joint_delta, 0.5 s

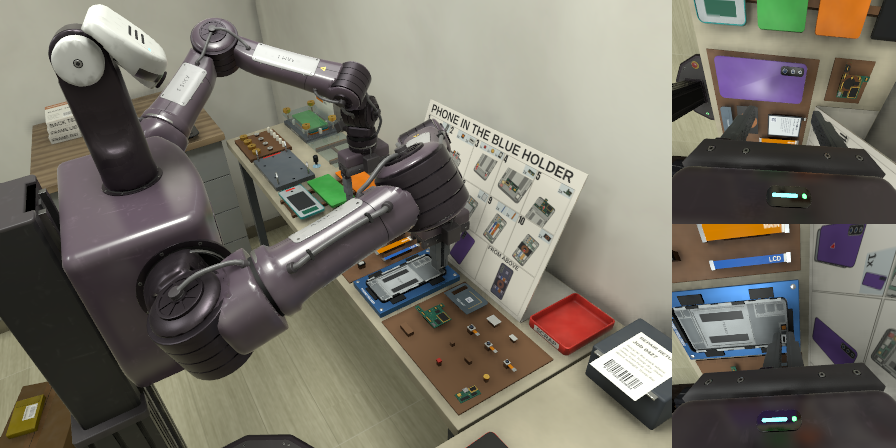R joints 107 5 -118 71 -69 24 67, 556 -23 40, 0 0 -100, 100 0 0, 7. L joints 125 34 -131 94 -68 27 55, 527 223 96, 0 0 -100, 100 0 0, 81. Torso joints 676. Base. Camera 75 -651 723, 31 75 -58, 88 -45 -11

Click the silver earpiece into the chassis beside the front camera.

R492497497499505490503515 B500500500
